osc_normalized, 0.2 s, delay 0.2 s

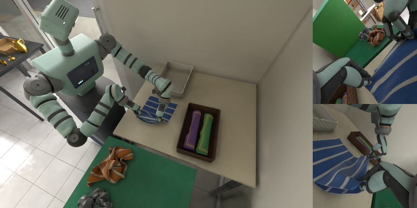R 463 26 103, 5 1 -100, 98 19 5, 0, tips 9 33 104, 18 40 105, 1 46 105. L 605 65 100, 1 -3 -100, -28 96 -3, 0, tips 12 -32 105, 17 -43 106, 4 -43 106. Base. Camera 882 -292 838, -39 47 -79, 82 56 -7

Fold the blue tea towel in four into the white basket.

[-0.008, 0.086, 0.143, 0.003, -0.009, 0.038, 1.00, 0.000, 0.000, 0.000, 0.000, 0.000, 0.000, 0.000, 0.000, 0.000, -0.013, 0.104, 0.132, -0.004, -0.008, 0.033, 1.00, 0.000, 0.000, 0.000, 0.000, 0.000, 0.000, 0.000, 0.000, 0.000, 0.000, 0.000, 0.000]
